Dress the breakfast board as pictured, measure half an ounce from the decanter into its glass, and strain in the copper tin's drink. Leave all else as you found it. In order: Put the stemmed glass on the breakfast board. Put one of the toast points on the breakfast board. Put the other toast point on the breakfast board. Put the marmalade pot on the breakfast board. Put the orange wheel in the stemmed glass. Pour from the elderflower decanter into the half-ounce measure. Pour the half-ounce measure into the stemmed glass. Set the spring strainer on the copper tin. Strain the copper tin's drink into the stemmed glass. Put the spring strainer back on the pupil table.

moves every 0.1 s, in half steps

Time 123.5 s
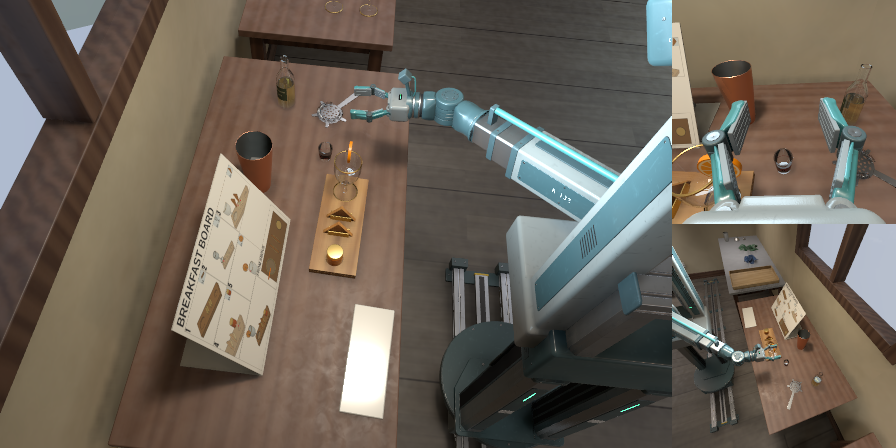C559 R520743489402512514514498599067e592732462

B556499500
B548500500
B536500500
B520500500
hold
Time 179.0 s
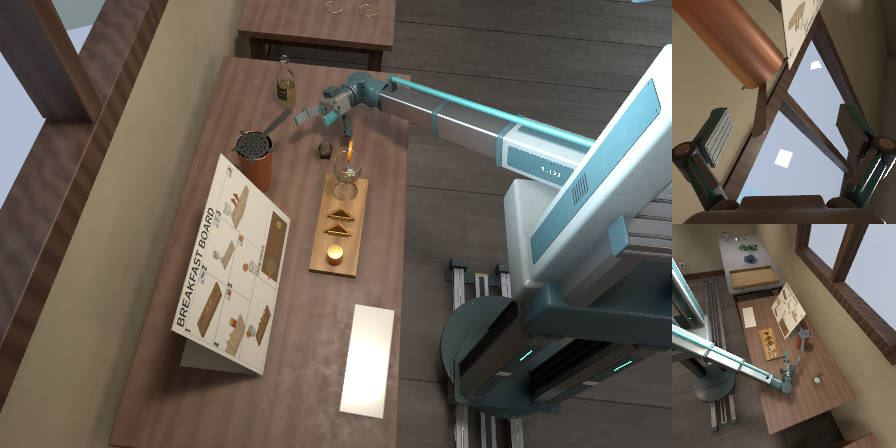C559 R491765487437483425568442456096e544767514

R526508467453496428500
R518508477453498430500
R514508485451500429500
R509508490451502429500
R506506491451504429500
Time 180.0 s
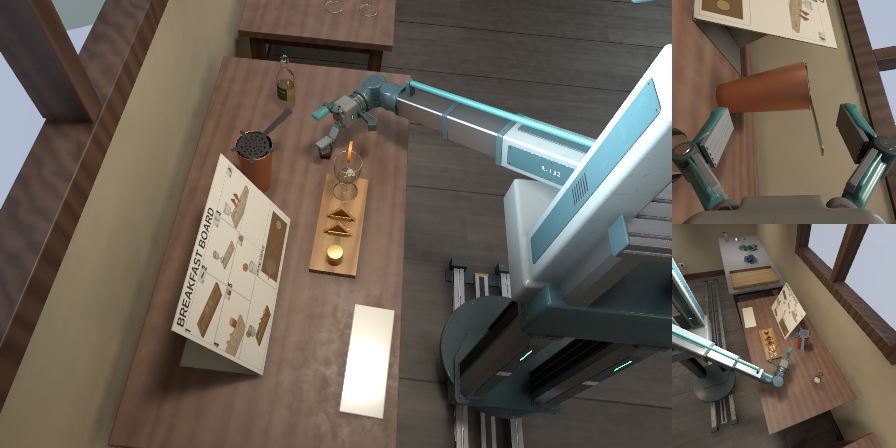C559 R494769481428502431486402513096e553760504

R477516495448508431500
R467520492448510433500
R459524492448512433500
R450526493448512433500
R444528493448514433500
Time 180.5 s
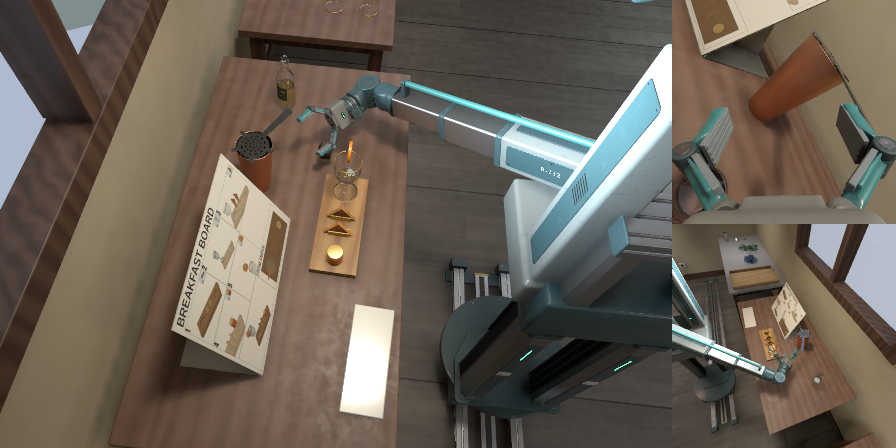C559 R489772480426511433451424542096e548758502

R440530494447514434500
R438530492447516434500
R436532491447516434500
R440530492449514435500
R448526494457512445500
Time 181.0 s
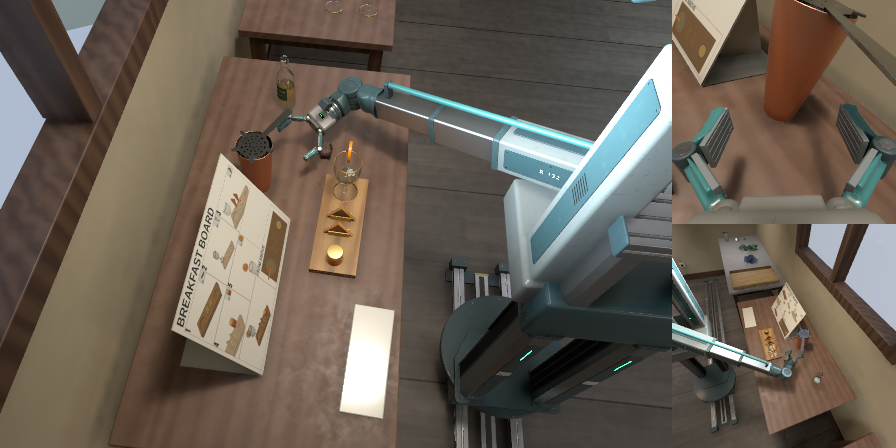C559 R477778478427522435431476568096e537759501

R460520495467510457500
R476512497480506473500
hold
hold
hold
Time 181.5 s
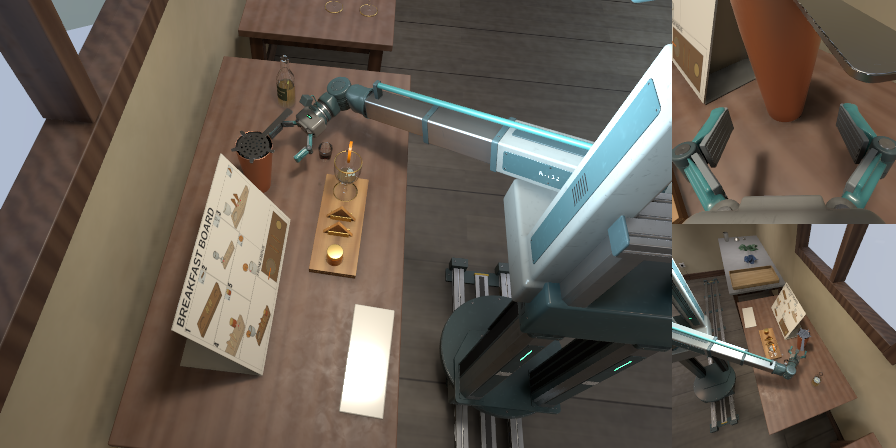C559 R471781478429526434432500573096e531759501

hold
hold
R486504489
R473508475
R458512461
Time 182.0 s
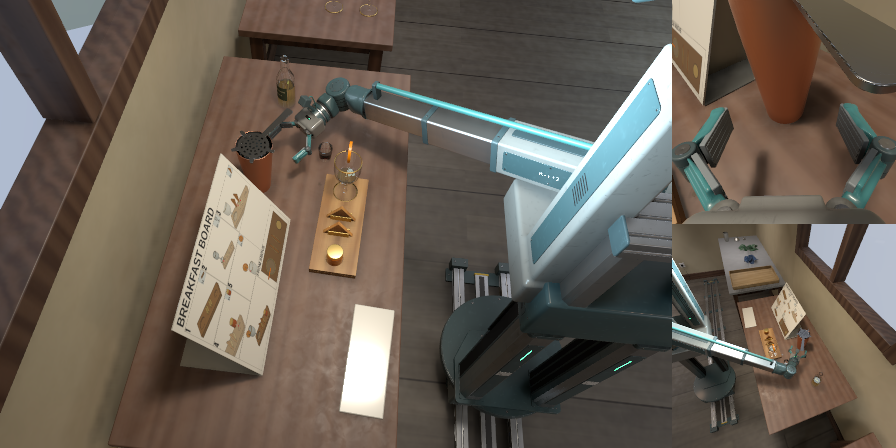C559 R470781476429526434432500573096e529760500

R449510453
R448508451
R446506450
R446506450
R450504451
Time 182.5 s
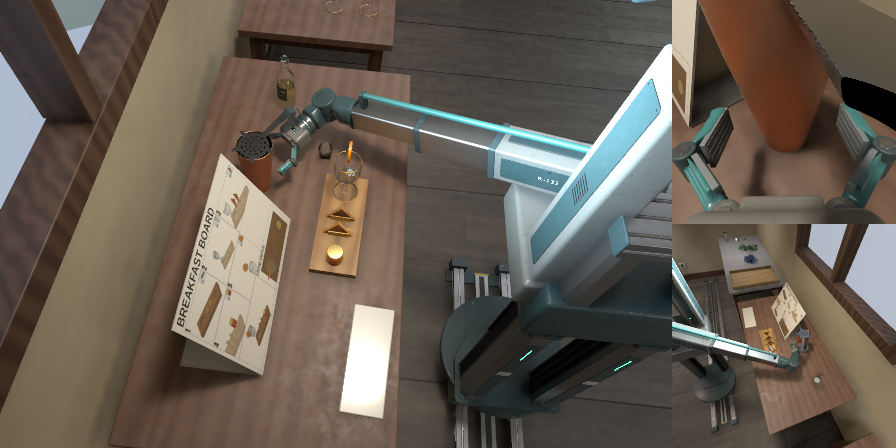C559 R461783468429526434432500573096e520761492

R458504459
R468502470
hold
R490500491
R497500497
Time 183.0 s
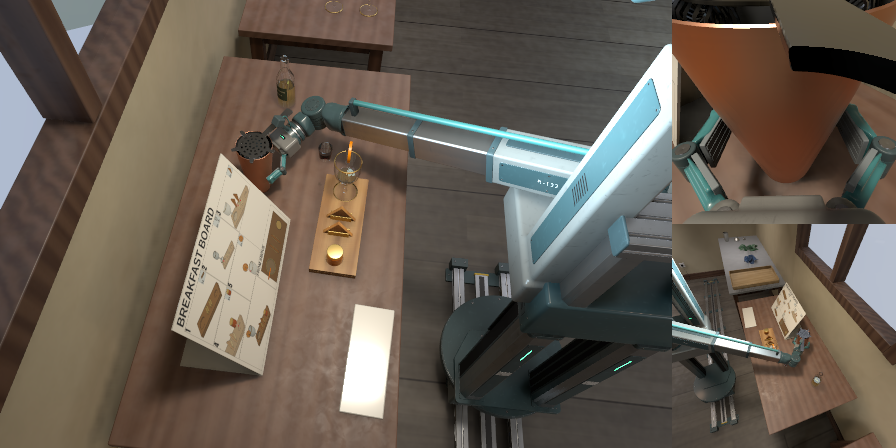C559 R454783462429526434432500573096e515762487

R498500500500500500460
R500500500500500500460
R500500500500500500460
R500500500500500500460
R500500500500500500468
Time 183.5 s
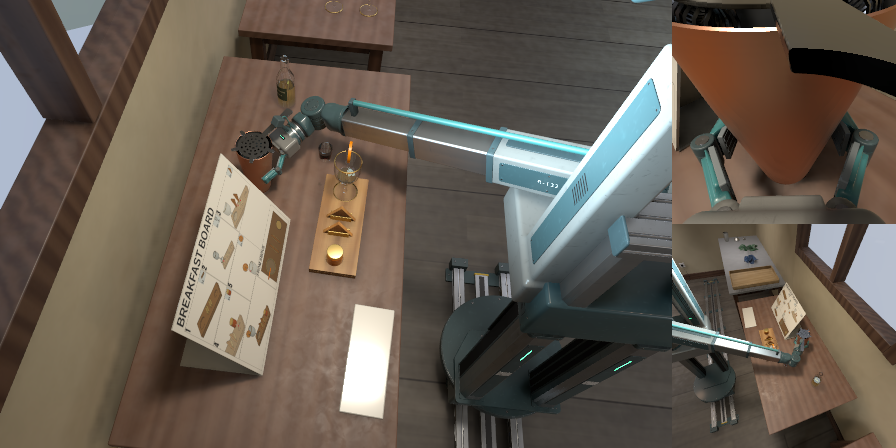C559 R454783461429526434432500573078e515762487

hold
hold
hold
R500488500
R501474502
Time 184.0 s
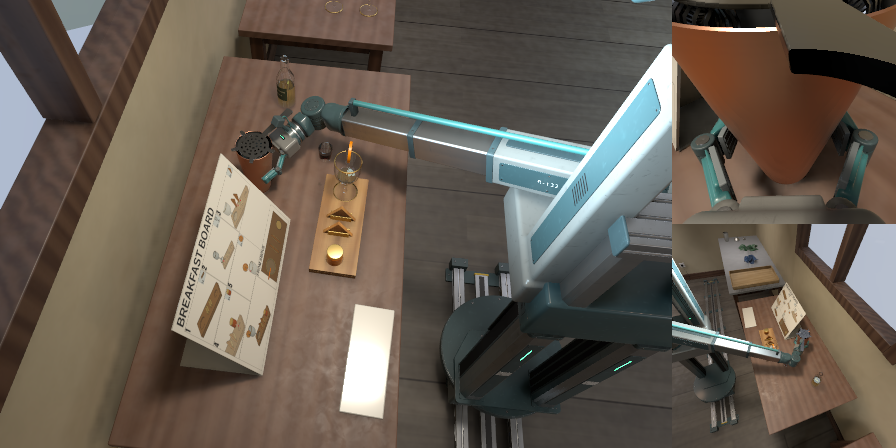C559 R454783461429526434432500573078e515762487

R514452509500502498500
R532438522502504499500
R560434543505506497500
R583442560507508496500
R599450570508510494500
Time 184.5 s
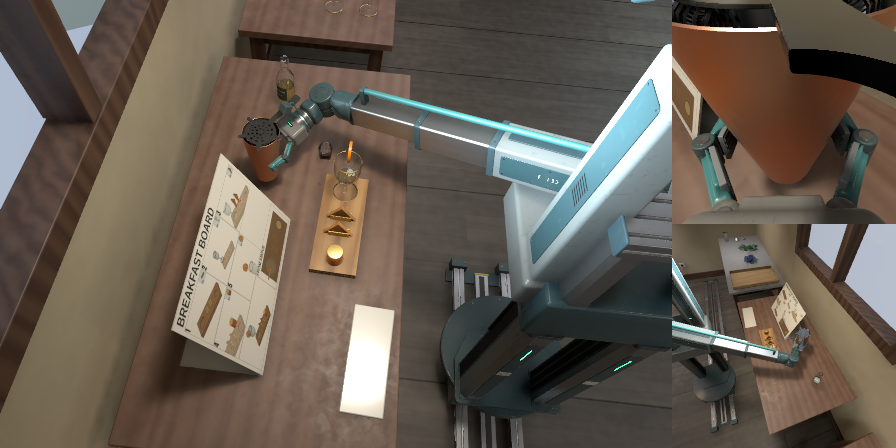C559 R459775465428528436433500574078e522752490

R608452572508512492500
R614456567508512492500
R617460562511512490500
R620462557511514490500
R625464547513514489500
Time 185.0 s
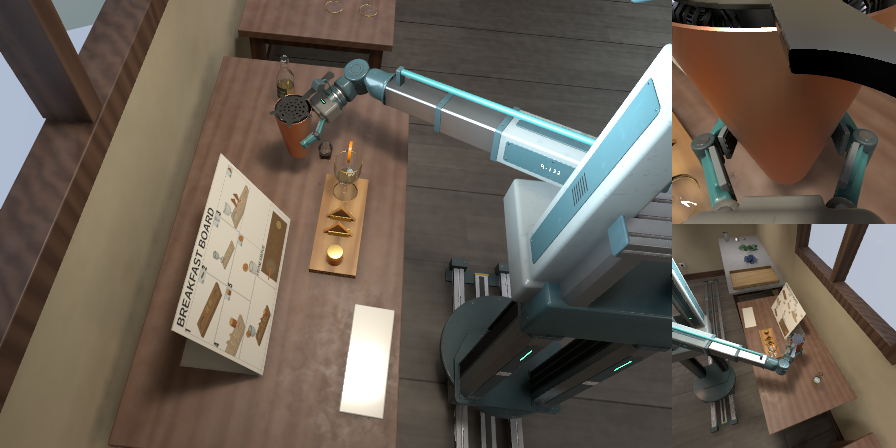C559 R482765480425537444440498580078e544740496

R630468540513516489500
R634470533513516489500
R636474523513516489500
R634480515513516489500
R630488499513516489500
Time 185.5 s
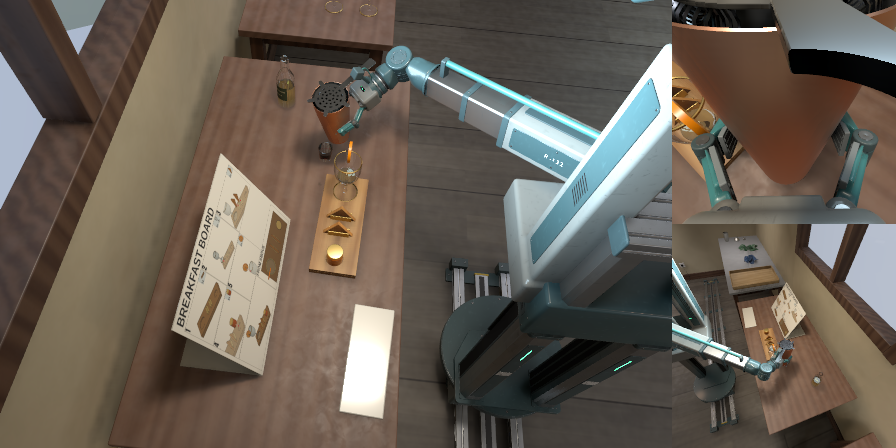C559 R505761486423546455448496585078e569730494

R621498481513514489500
R612514458511514490500
R603526438508512492500
R591534427509510490500
R579534426511508486500
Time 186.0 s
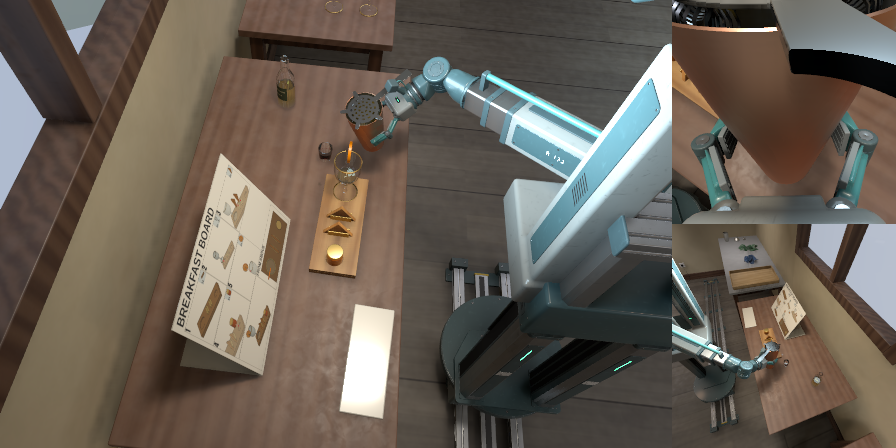C559 R529763479423554467456493590078e590728480

R558524444520504478500
R541512464525502471500
R524500485529500464500
R515492497532500460500
R508486502532500460500
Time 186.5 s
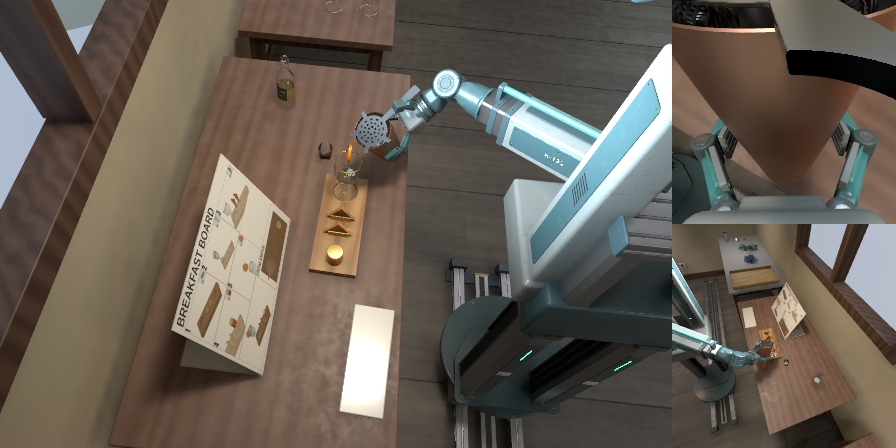C559 R537766472435572478456487589078e593722467

R506482501532500460500
R502480500529500462500
R500480500529500464500
R500478500528500467500
R500478500526500469500
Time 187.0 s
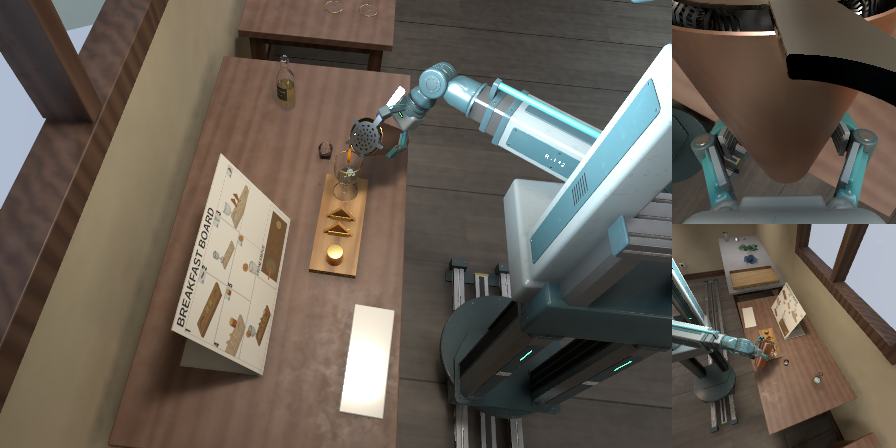C559 R538763472454588493452482586078e583712460

R500480500523500472500
R498482500518502477500
R498486500511502486500
hold
hold
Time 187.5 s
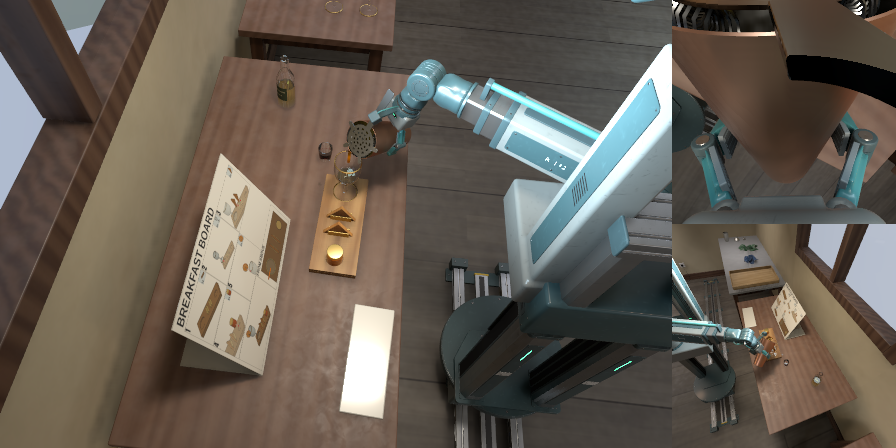C559 R538760472468595505449478583078e577707455

hold
hold
hold
hold
R502498499
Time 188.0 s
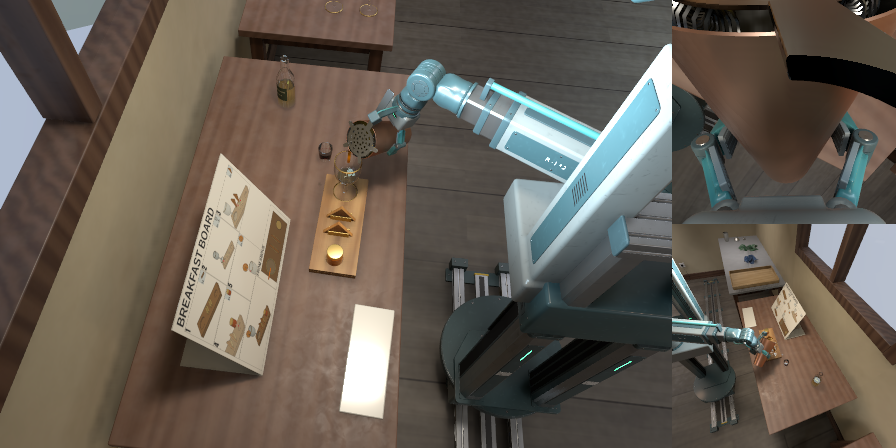C559 R538760472468595506449478583078e577707455

R500500498
hold
hold
hold
hold
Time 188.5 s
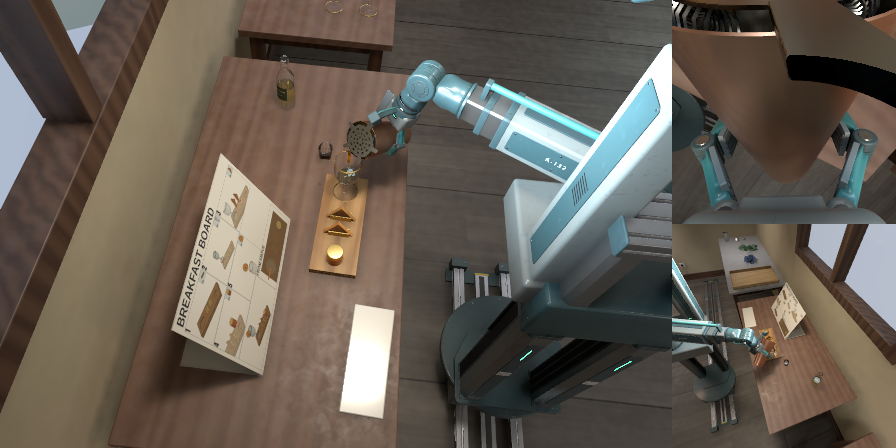C559 R538760472468595506449478583078e577707455

hold
R500494500503498497500
R500490498506498493500
R500484498511500486500
R499480498514500483500
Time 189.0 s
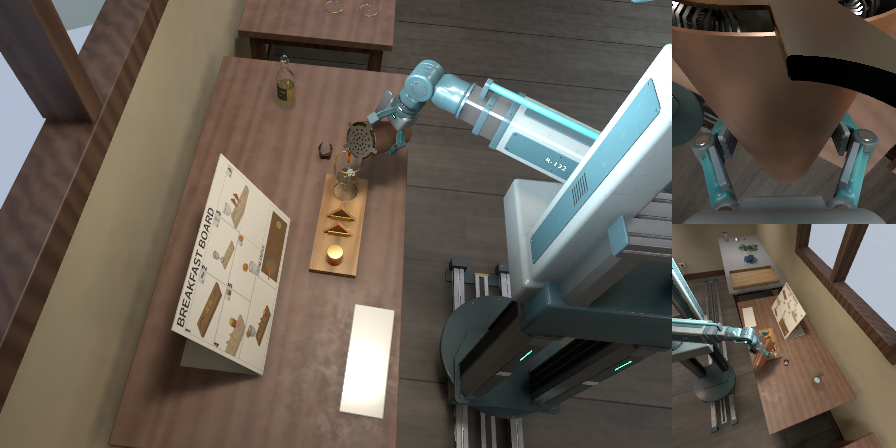C559 R538760471471595508448478582078e575706454

R499478498515500481500
R499480498515500481500
R499482498512500484500
R498484500511500486500
R498486500509500490500
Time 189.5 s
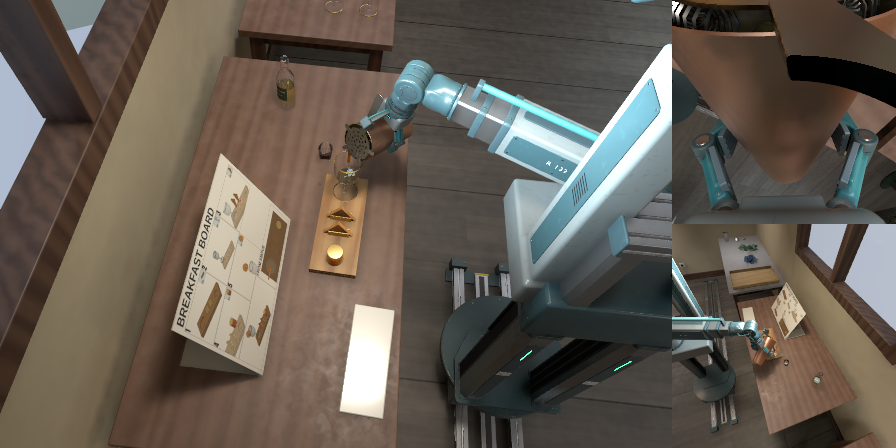C559 R537756471483597517445476580078e569703450

R498488500506500491500
R499490498506500493500
R500490498506500493500
R499490498506500493500
R499490498506500493500
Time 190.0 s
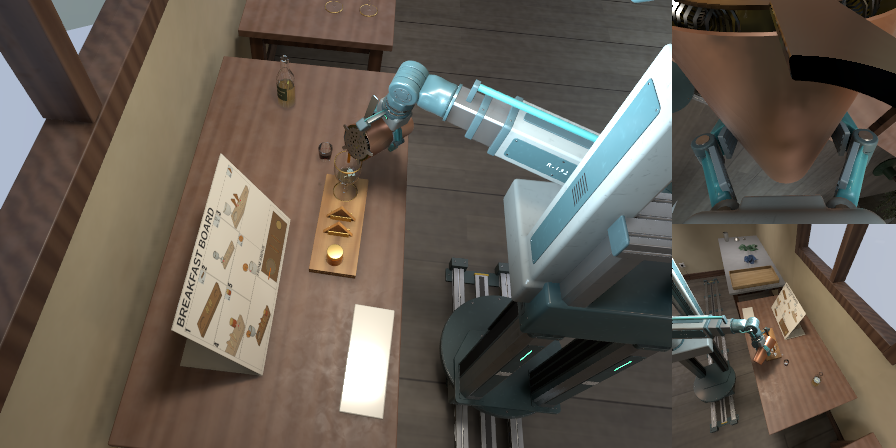C559 R537755471488597521444476579078e566702448

R499492498506500493500
R500492498
R500492500503500495500
R500492500503500495500
R498492500503500495500
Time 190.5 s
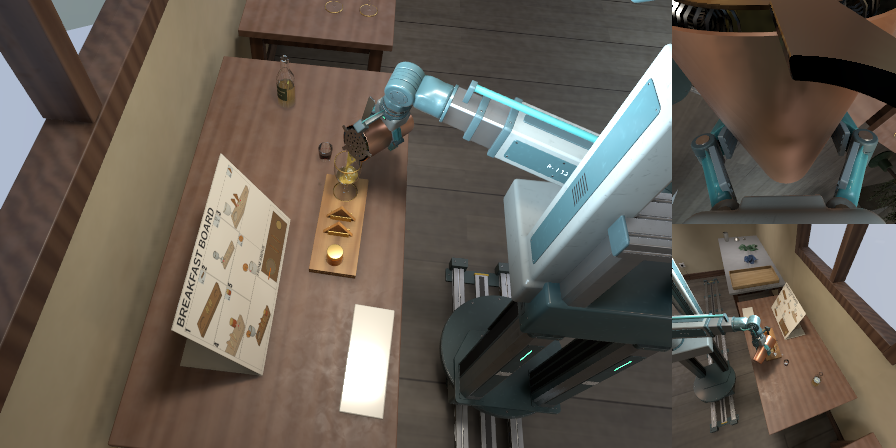C559 R537754471492597524443476578078e564701447

R499492498503500495500
R499492498503500495500
hold
R498492500503500497500
R500492498505500497500
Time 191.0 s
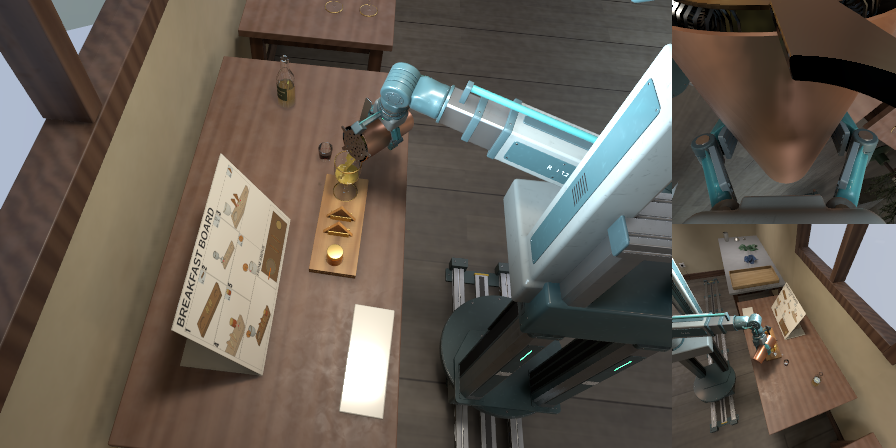C559 R536753471495596526442476578078e562700446

R500492498505500497500
R500492498503500495500
R500494500503500497500
R498494500503500497500
R498494500503500497500
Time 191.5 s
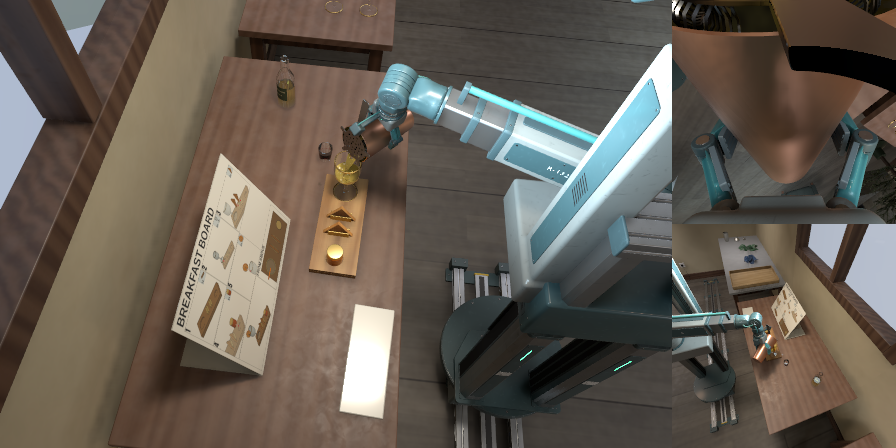C559 R536752470498596529442475577078e560700444

R499494498503500497500
R499492498503500497500
R499494498503500497500
R500494498503500497500
hold
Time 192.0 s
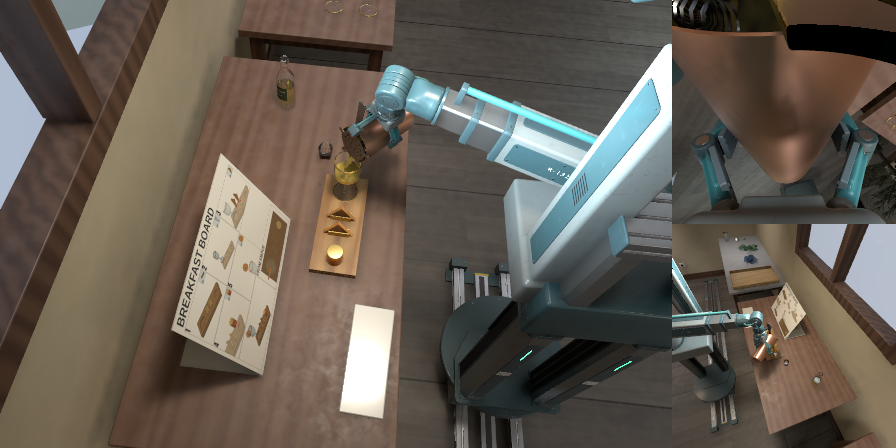C559 R536751470500595531441475577078e559700443

R500496500
hold
hold
hold
hold
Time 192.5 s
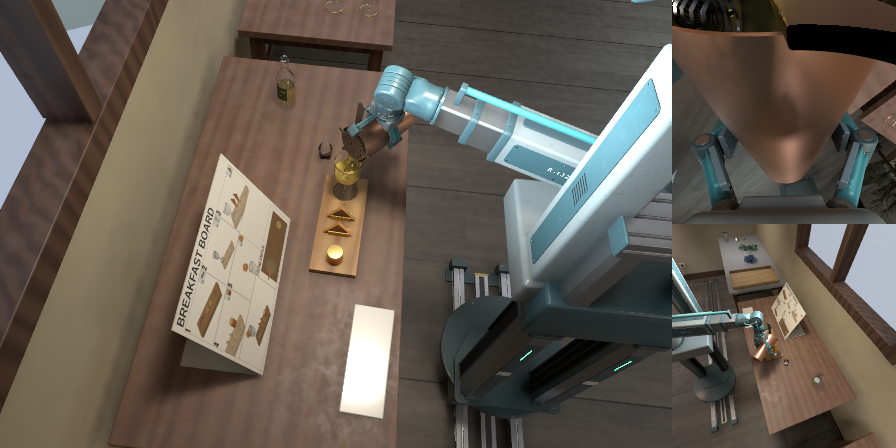C559 R536751470501595531441475577078e558699443

hold
hold
hold
hold
hold
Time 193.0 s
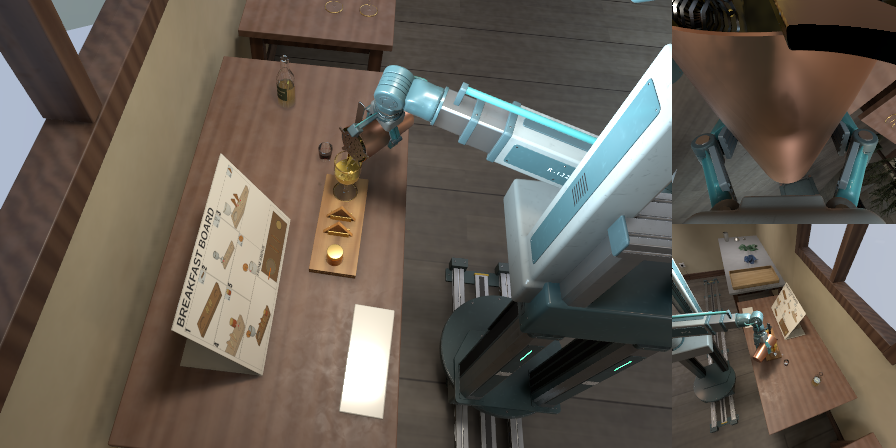C559 R536751470501595531441475577078e558699443

hold
hold
hold
hold
hold
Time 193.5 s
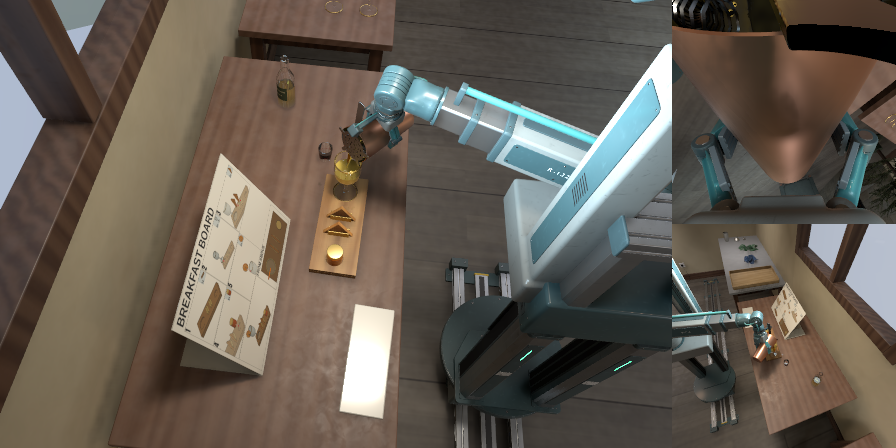C559 R536751470501595531441475577078e558699443

hold
hold
hold
hold
hold
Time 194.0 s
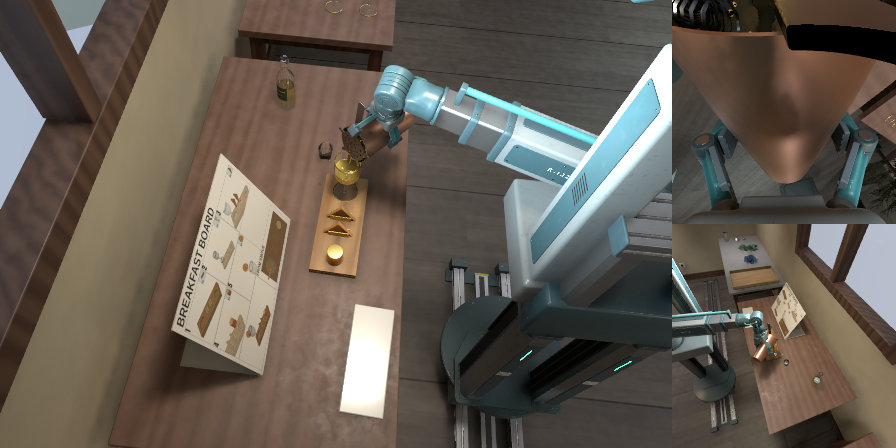C559 R536751470501595531441475577078e558699443

hold
hold
hold
hold
hold
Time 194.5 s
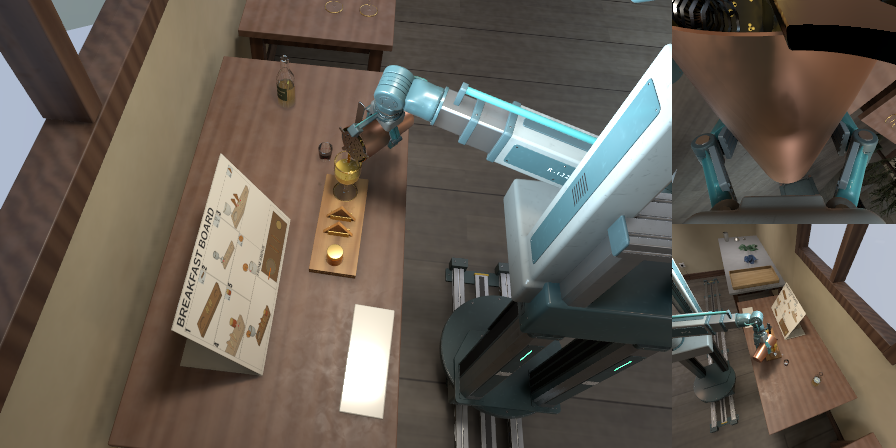C559 R536751470501595531441475577078e558699443

R502502500497500503500
R502506500494500509500
R505514503486500517500
R505520503480500524500
R507528506474500531500
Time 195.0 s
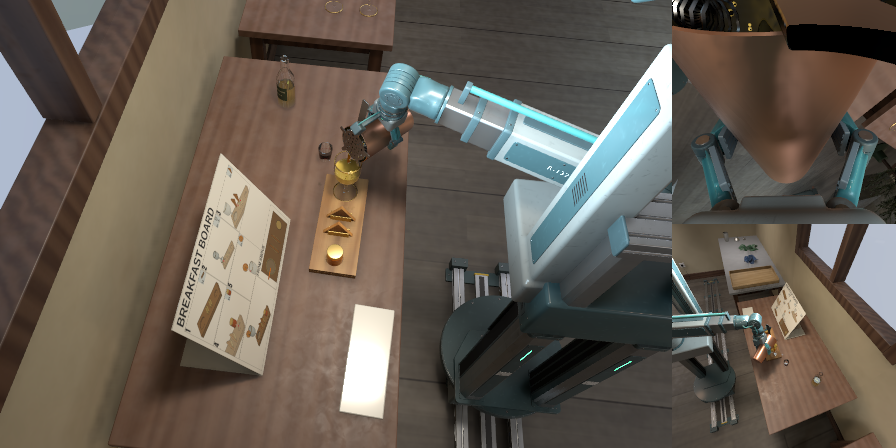C559 R536753471495596526442476578078e562700446

R507534504471500538500
R509540504465500545500
R507542504459500552500
R507540504456500558500
R505536503455500559500
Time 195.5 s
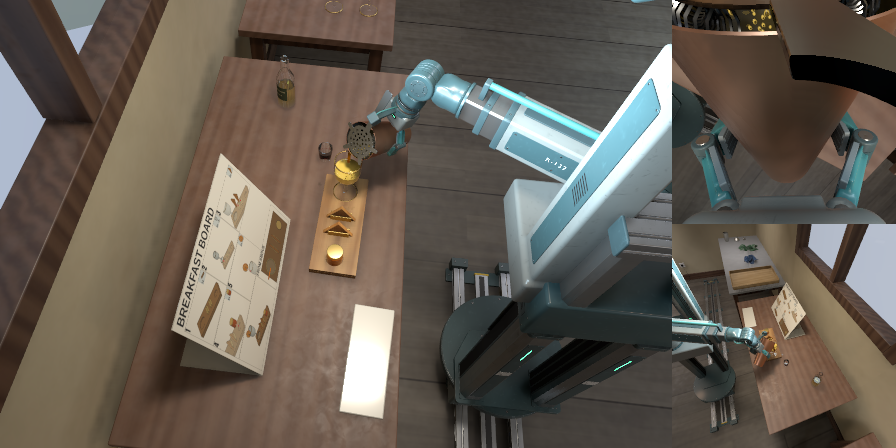C559 R538761471466594503449479583078e578708456

R501528502455502559500
R498522500455502559500
R494516499454502557500
R489508504456500556500
R473492520462498547500
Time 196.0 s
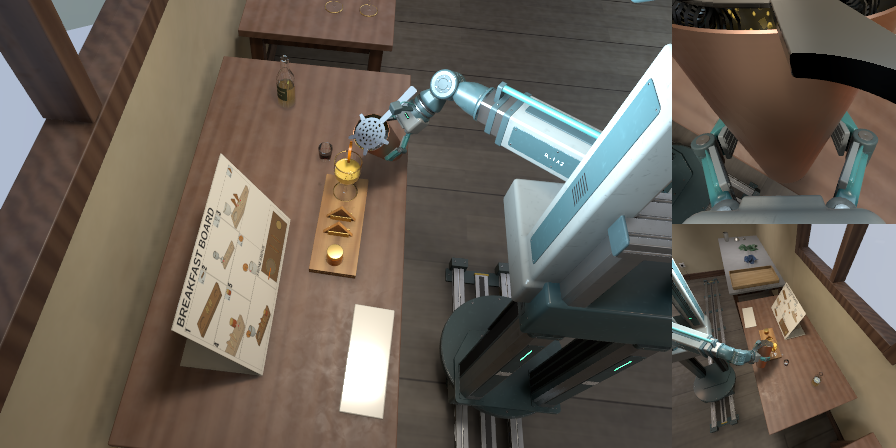C559 R537766471434571477456487589078e593723467

R453474543471496538500
R430456564478494526500
R411446576484492517500
R395448570487490511500
R385460553489490510500
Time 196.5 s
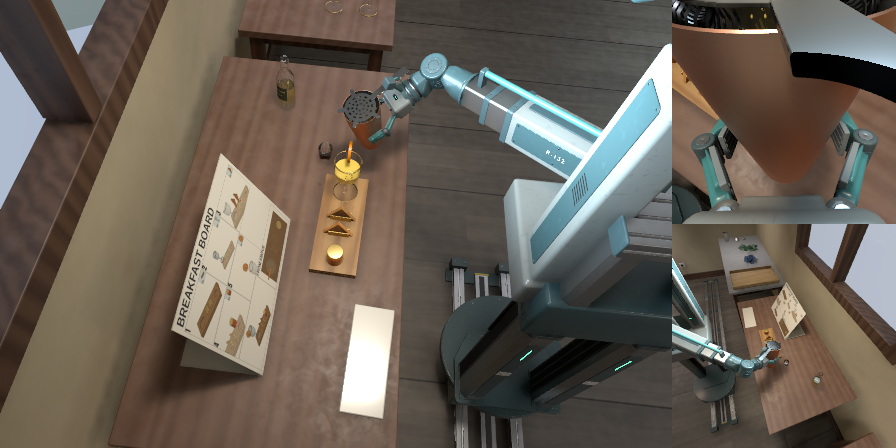C559 R524759482424554464454493588078e584726484

R375482526489488510500
R367500500489486512500
R359516478489486512500
R356526465487484511500
R355534454487484511500
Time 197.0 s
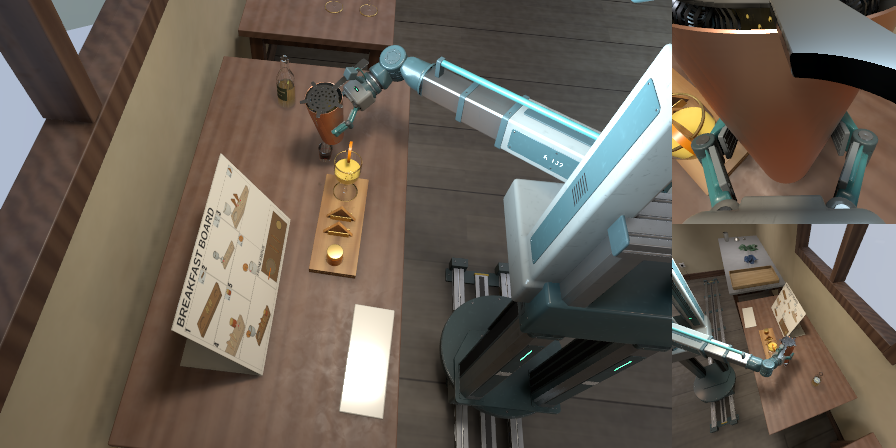C559 R498759483424545454446496584078e560730493

R356540446487484511500
R360544441487484513500
R363548435487484513500
R366554430487484513500
R371556429487484513500
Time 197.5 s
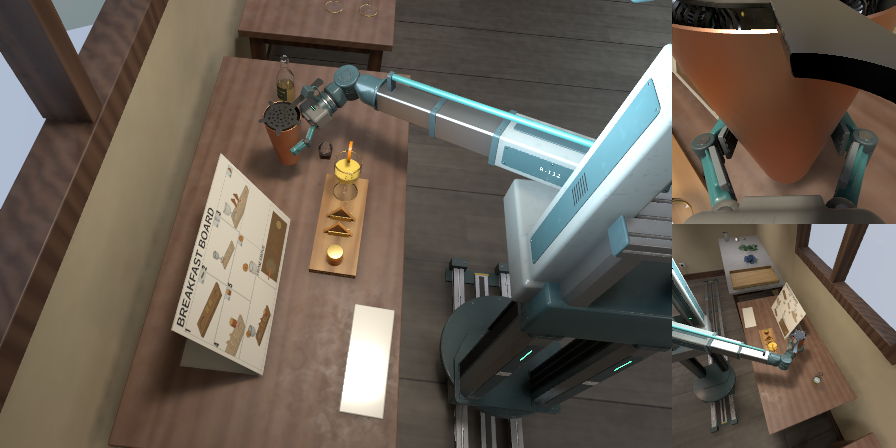C559 R471767472426535442438499578078e533743491

R388562433487486511500
R410564444490488508500
R443564462495492505500
R470556481
R490542491500498502500
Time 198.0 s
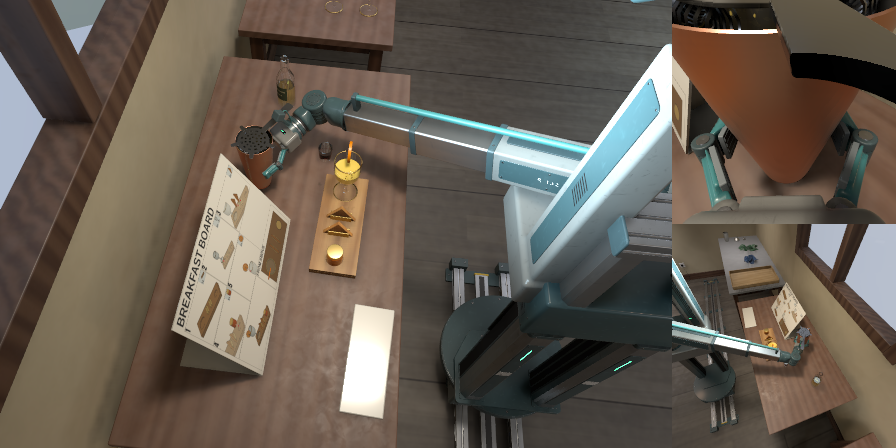C559 R454780462429527434432500573078e515758487

R499528498
hold
R500506500
hold
hold
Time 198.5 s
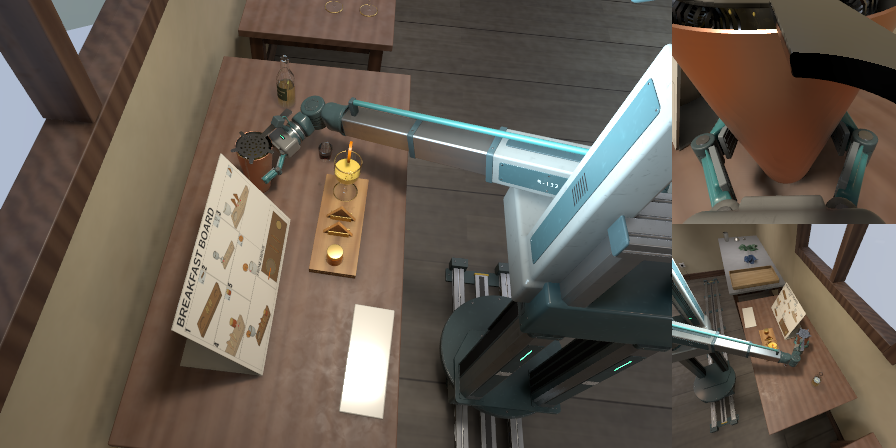C559 R454783461430527434432499573078e515761487

hold
R500500500500500500518
hold
hold
hold
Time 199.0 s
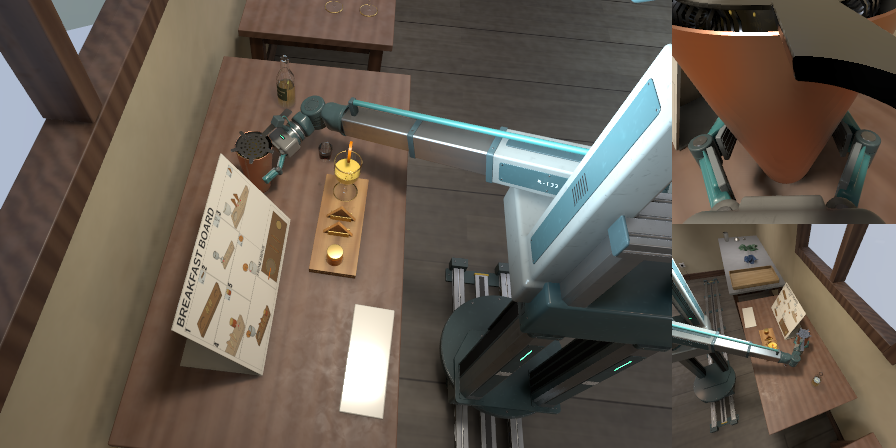C559 R454783461430527434432500573085e515761487

hold
hold
hold
hold
hold
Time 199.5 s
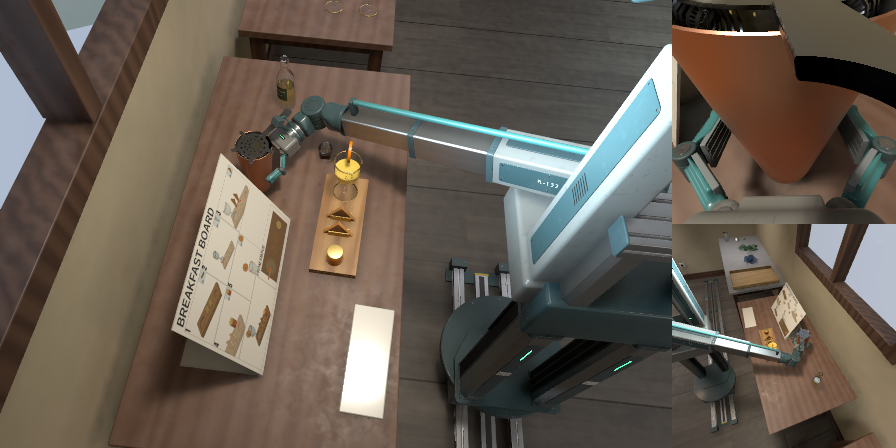C559 R454783461430527434432499573096e515761487

hold
hold
hold
hold
hold
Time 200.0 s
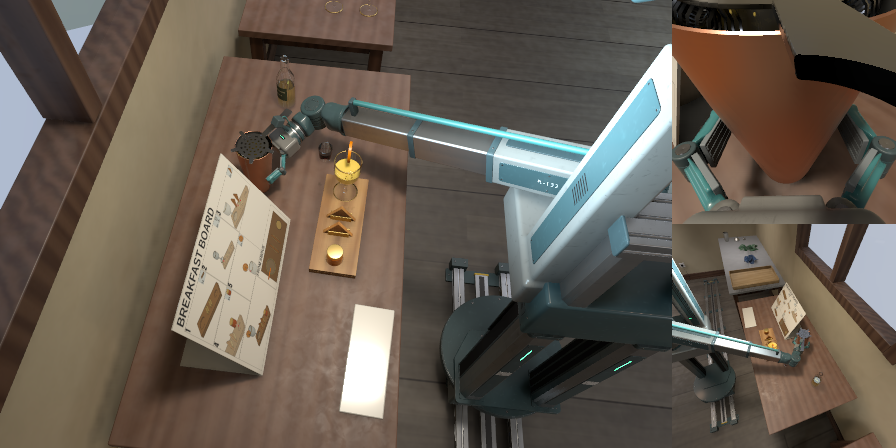C559 R454783461430527434432499573096e515761487

hold
hold
hold
hold
hold
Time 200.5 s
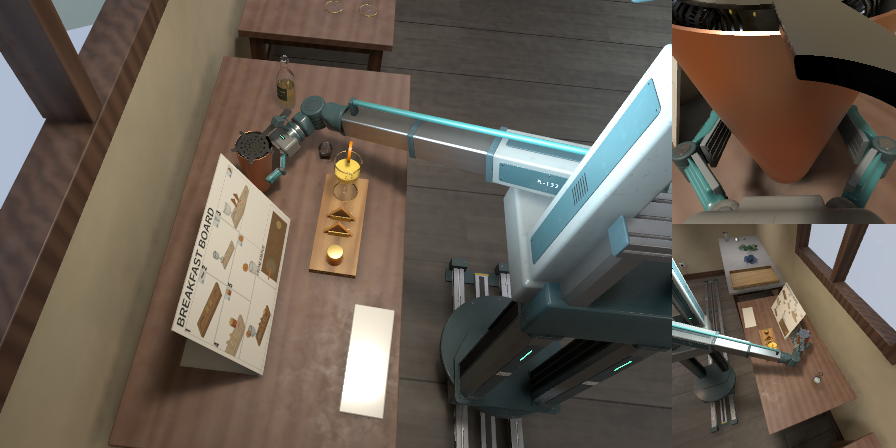C559 R454783461430527434432499573096e515761487

hold
hold
R512500511
R524500522
R544498541
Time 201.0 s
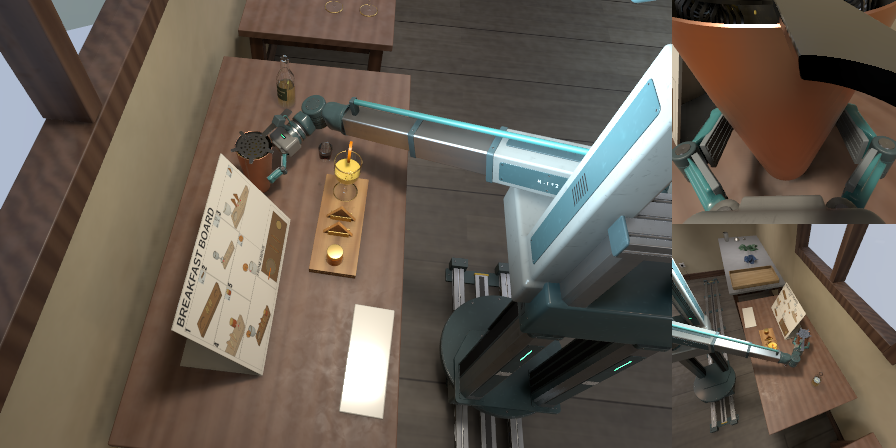C559 R455783462430527434432499573096e516761488

R559496555
R571494564502500500500
R575492565505498505464
R578488553515496516500
R579482541526490531500
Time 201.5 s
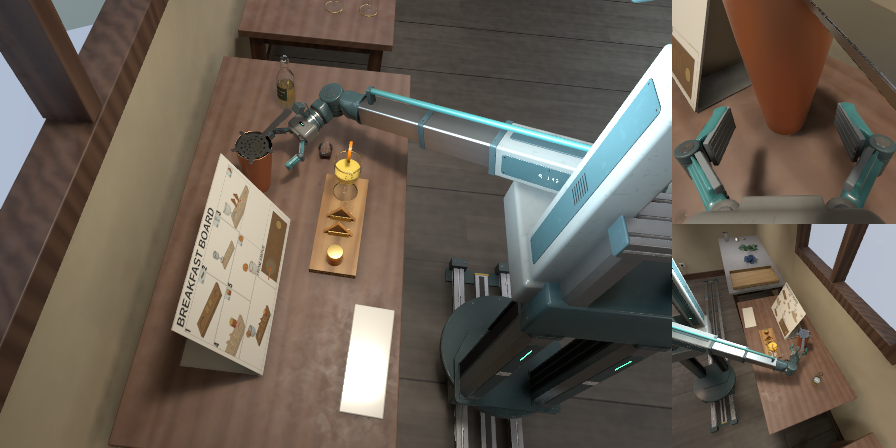C559 R468782474429526434431496573089e528760497

R580478527537488543500
R577474520545484554500
R569474514550484559500
R557474513552484561500
R541476509553484562500
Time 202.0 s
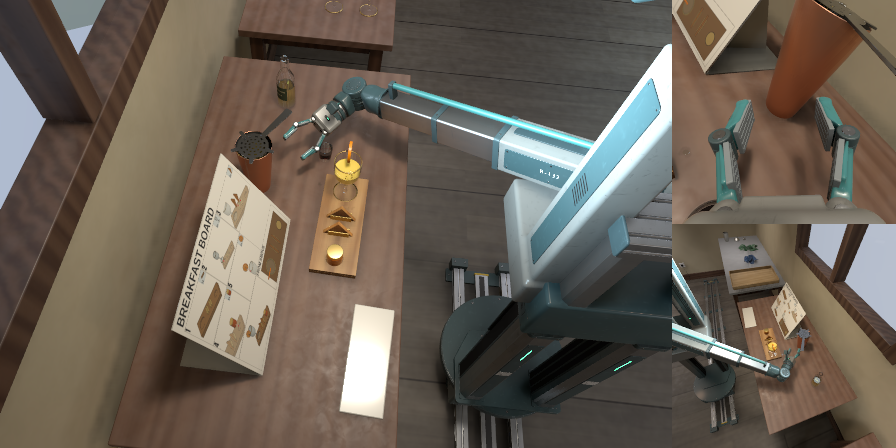C559 R482777478427521434434454559060e542758500

R524478510552484561500
R510480509551484563500
R498484510551484563500
R490484508551484563500
R488486507551484563500
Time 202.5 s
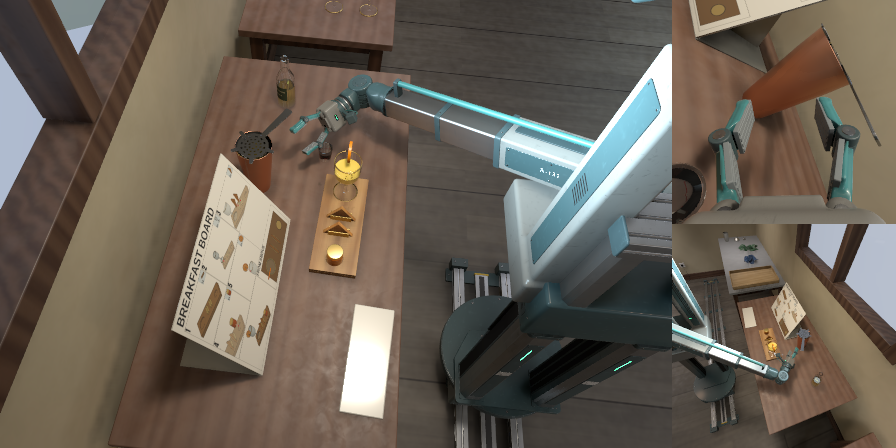C559 R484774480427513433457415530060e544759503

R486484509551484563500
R486486509551484563500
R486484509551486563500
R488486509551486565500
R488486509551488565500
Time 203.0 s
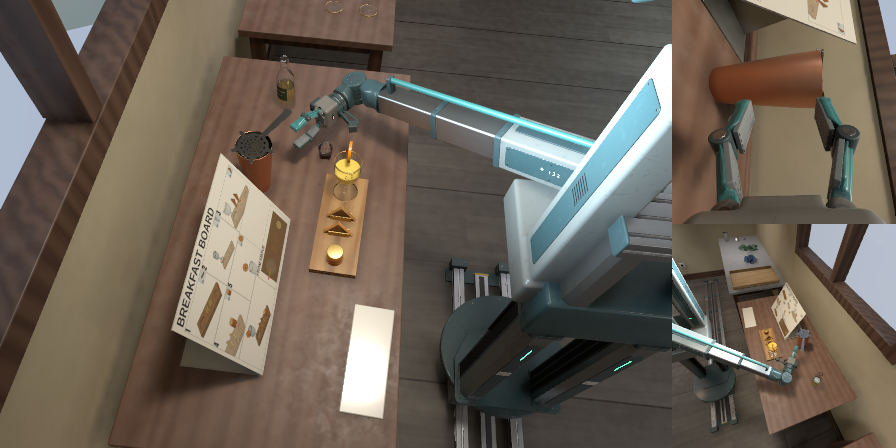C559 R482771481430507429496400495060e540760506

R486486509551490565500
R485484511548492567500
R485484511548492567500
R485484513548494567500
R485486513546494568500
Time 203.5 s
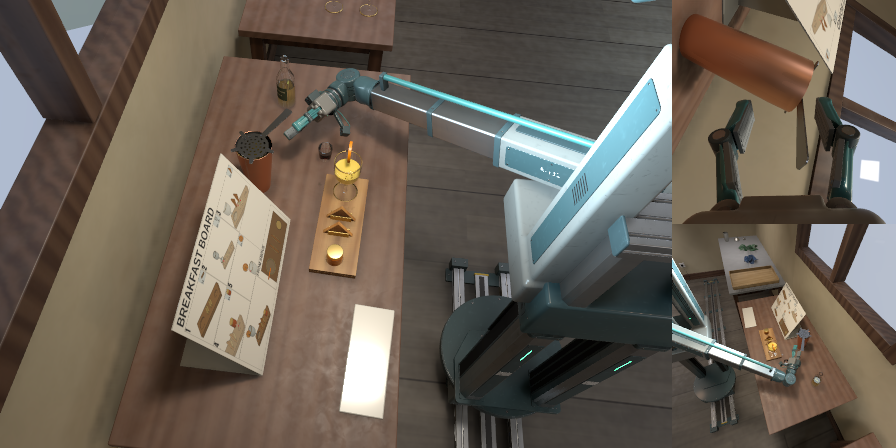C559 R479768483433501426535412467060e535761510

R485486513546496568500
R485486513545496570500
R485484513545496570500
R485484513545496570500
R485484513546496568500
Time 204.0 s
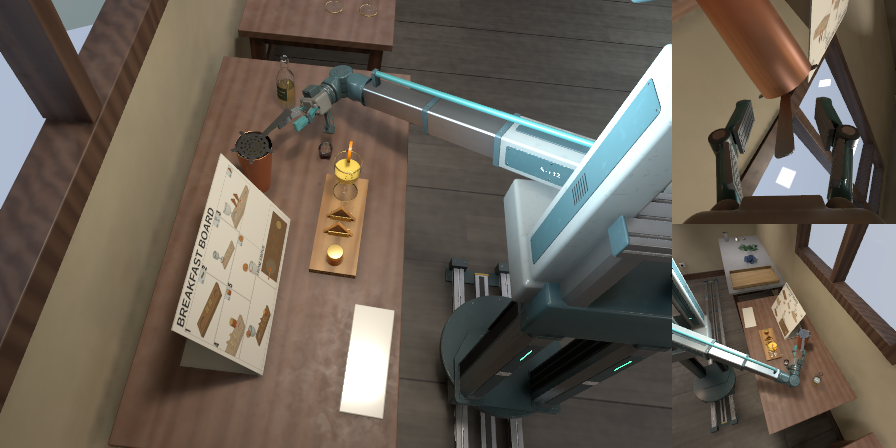C559 R476765486437493422571455446060e530762515

R485486513544498568500
R487488511538498558500
R489490510528498546500
R494494507518498529500
R497496503
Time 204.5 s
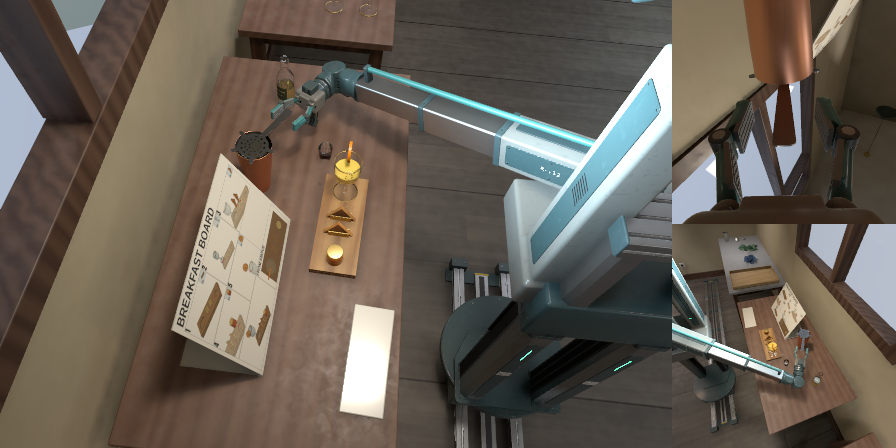C559 R474763488441490420581494442060e525762518

R500498502504500507500
hold
hold
hold
R489498485500500500474
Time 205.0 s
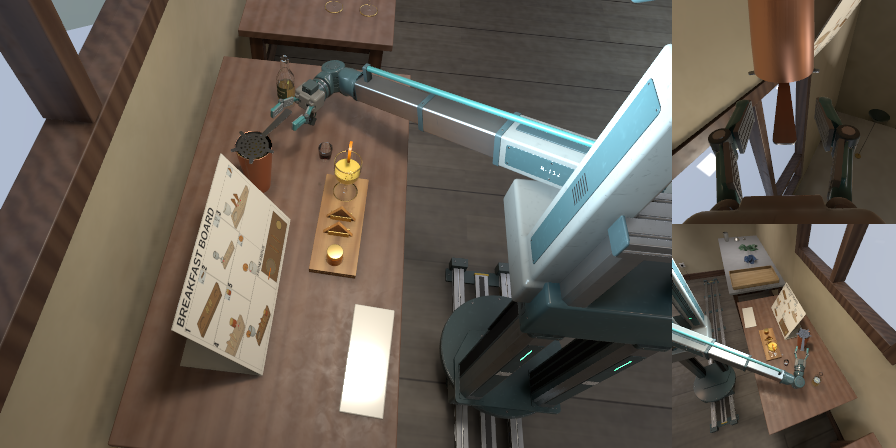C559 R474762488442490419581500442060e525762519

R479496468
R466496453
R461496448
R467498455
R475498466
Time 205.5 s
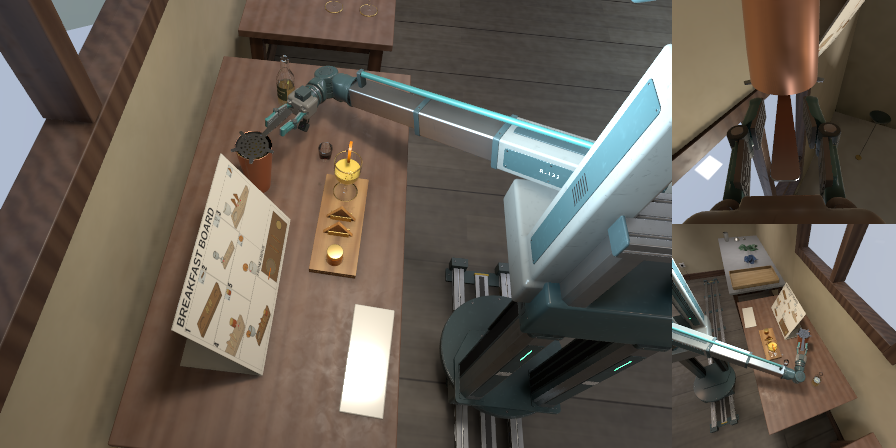C559 R468762481442490419581500442034e520761512

hold
R494500490
hold
R499500498500500500466
hold
